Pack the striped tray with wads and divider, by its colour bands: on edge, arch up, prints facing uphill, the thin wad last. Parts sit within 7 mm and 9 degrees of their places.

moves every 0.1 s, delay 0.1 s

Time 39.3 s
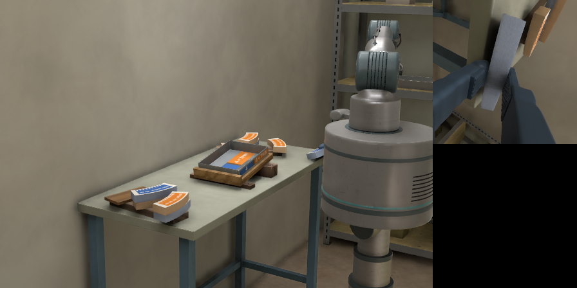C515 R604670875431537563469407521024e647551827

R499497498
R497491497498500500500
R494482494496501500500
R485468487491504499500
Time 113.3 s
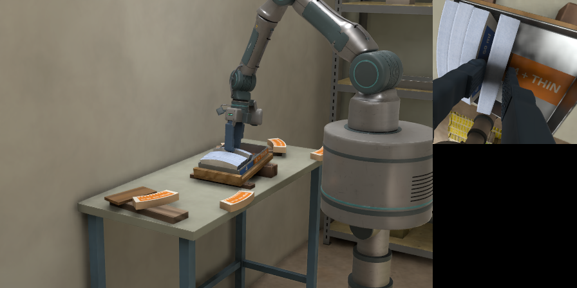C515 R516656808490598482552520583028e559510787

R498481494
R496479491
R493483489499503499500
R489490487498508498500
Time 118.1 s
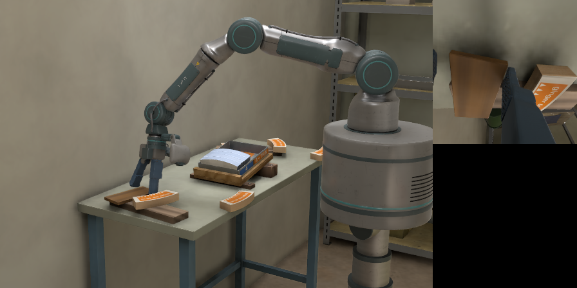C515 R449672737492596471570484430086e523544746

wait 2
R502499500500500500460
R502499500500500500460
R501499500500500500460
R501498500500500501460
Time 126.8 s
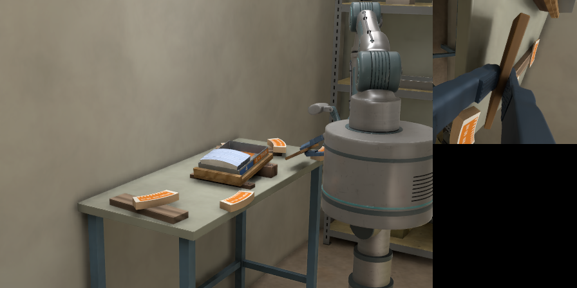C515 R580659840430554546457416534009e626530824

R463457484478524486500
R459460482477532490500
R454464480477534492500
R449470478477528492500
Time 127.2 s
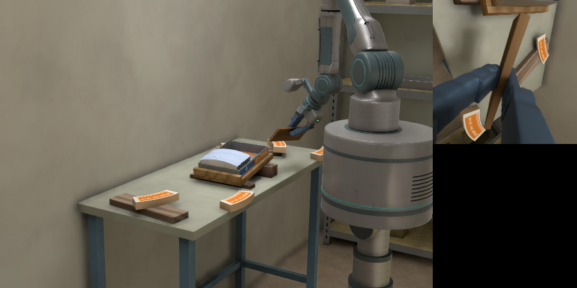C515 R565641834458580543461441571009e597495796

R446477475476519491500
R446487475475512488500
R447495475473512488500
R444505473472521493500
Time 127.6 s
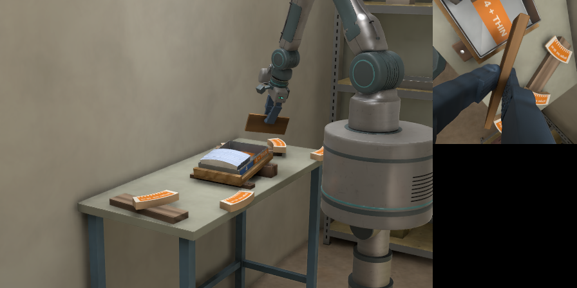C515 R543632825483596522482475595009e584486775

R449510476474528498500
R463512482480524500500
R478509489487516501500
R492504496493508501500
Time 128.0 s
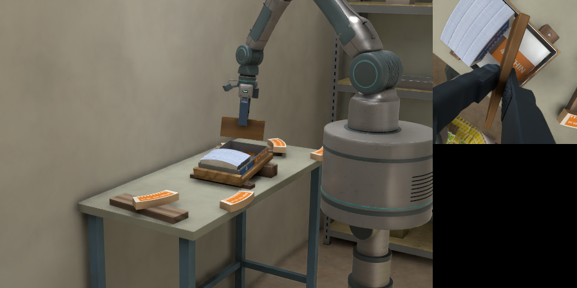C515 R522635815492599490513511599009e570496779

hold
hold
hold
hold
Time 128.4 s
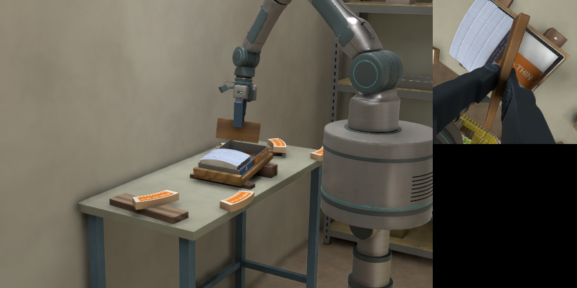C515 R519636813491598485520517597009e569498781

hold
R502500501
R503500501
hold
hold
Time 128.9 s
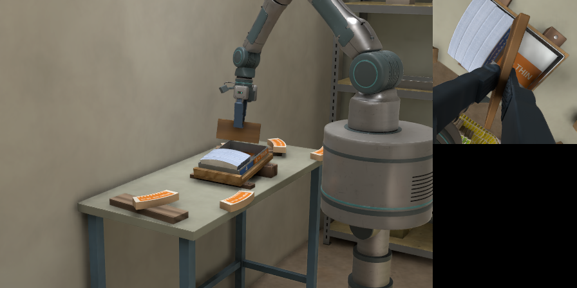C515 R520637814491598485520517597009e569498782

hold
R501502500
R501507500498499501500
R501516501496499502500
R501523502496500502500
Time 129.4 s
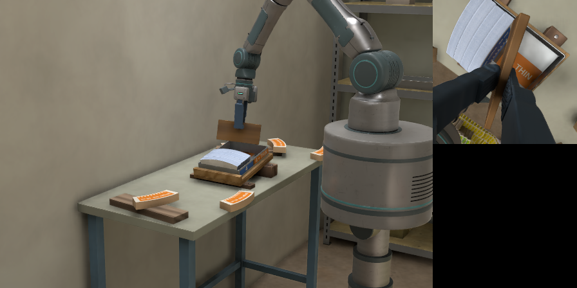C515 R520638814491598484519518597009e569499783

R502527503
R502526503499502501500
R501520498499507499500
R499513494499513498500
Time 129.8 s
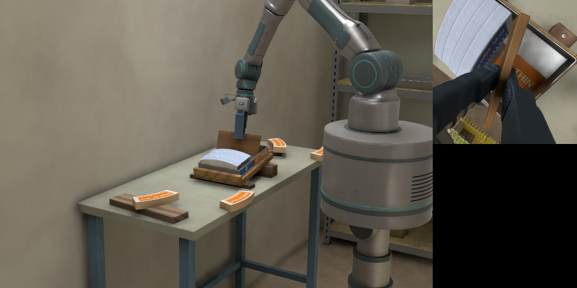C515 R520649815489597480520522595009e565507789

R496508490498516497500
R496506489498517497500
R496506491498515497500
R497505492498511498500
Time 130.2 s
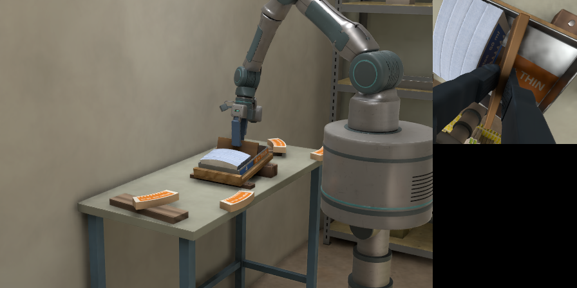C515 R519654812488597480541523588009e563510789

R498504495499506499500
R499503498
hold
R501499499500500500500
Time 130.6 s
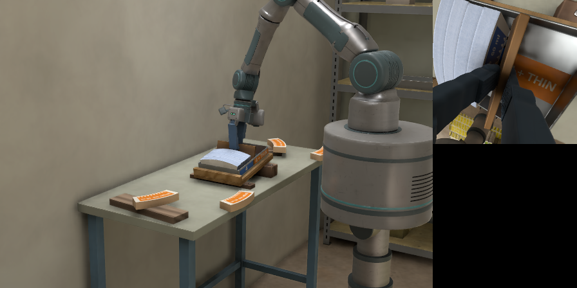C515 R518657810488597480551523583009e561511789

hold
hold
R501499500
hold
hold
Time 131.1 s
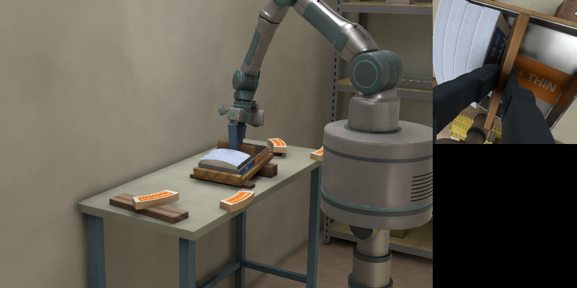C515 R518657810489597479551523583009e561511789

R500499499
hold
hold
hold
R502498501500500500510
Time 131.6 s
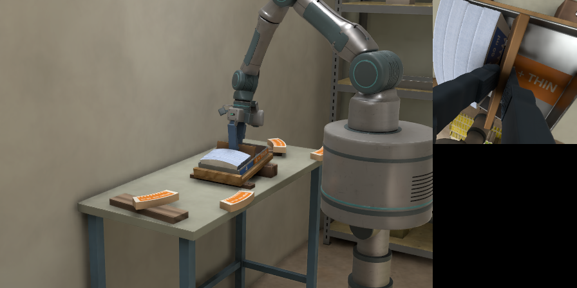C515 R517657810489597479551523583009e561511789

R503497502500500500508
R502493501
R500489499
R499487496
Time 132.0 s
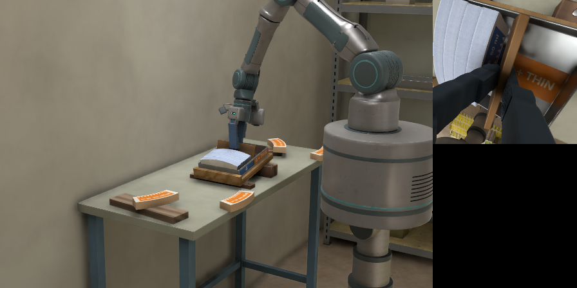C515 R518655811489597479551523583009e561511789

R498487494
R497486492
R496483491
R497478494
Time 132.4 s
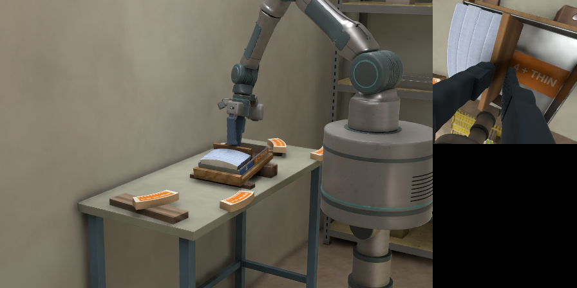C515 R516650808489597480551523583017e562507786

R500476497
R502483494501501502500
R502494488503501503500
R502498476507501505500
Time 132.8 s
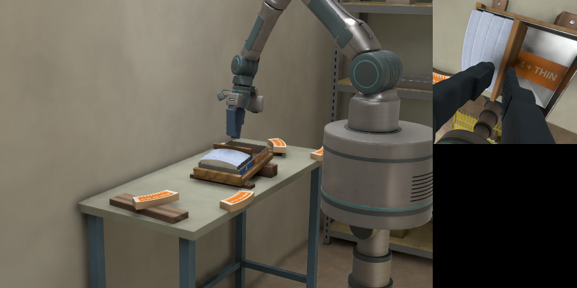C515 R516642806487597481551523583017e565501782

R503498465513500507500
R506506453523494506500
R508515446531487504500
R507520443535481502500
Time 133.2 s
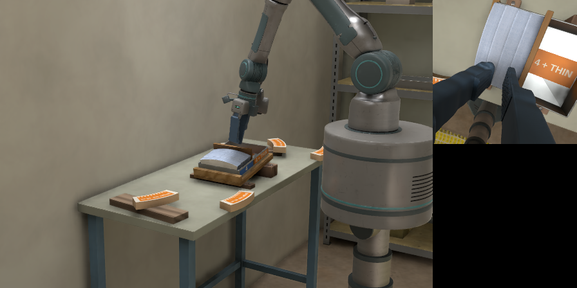C515 R518644790480598505545505589017e565494769

R507519444536478501500
R507518445535475499500
R507516445534472497500
R507516445534470496500
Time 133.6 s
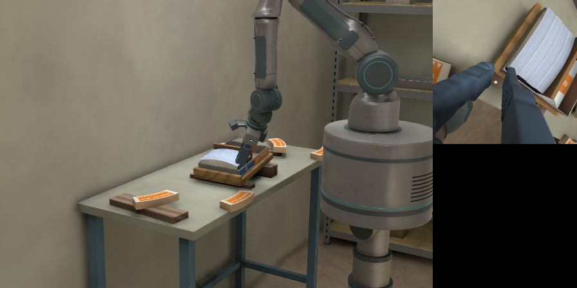C515 R521653767471585544513457590017e547500742

R507517443535468496500
R506517440536466498500
R505517438536465500500
R505514447530470503500
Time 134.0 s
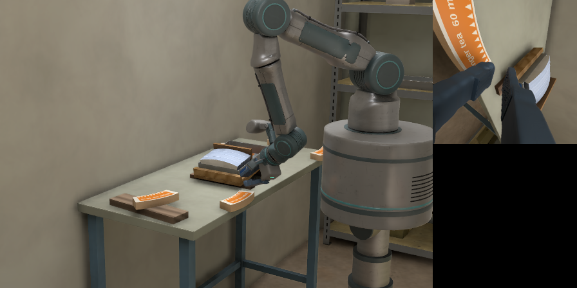C515 R524660743448557564474419552017e534527697

R504509462522479504500
R502505479512488503500
hold
hold
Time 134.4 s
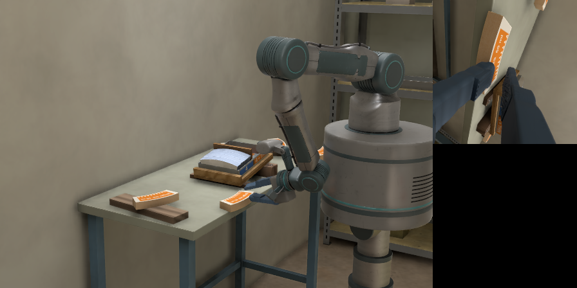C515 R525664729429537560468407519017e543552667

R500499500
R501499500500500500540
R500499500500500500540
R499500501500500500540
